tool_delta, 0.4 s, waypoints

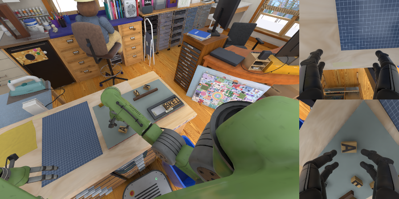R -164 625 314, 0 100 0, -97 0 23, 59, tips 18 -38 146, 18 37 147, -18 37 146, -18 -37 147. L -498 610 27, 0 100 0, 90 0 44, 126, tips 18 74 147, 18 -74 147, -18 -74 147, -18 74 147. Base. Head -26 51. Camera 699, 0 78 62, 100 0 0

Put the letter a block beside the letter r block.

R501500504500500500501t500500500i500500500m500500500r500501500 L500500500 B500500500
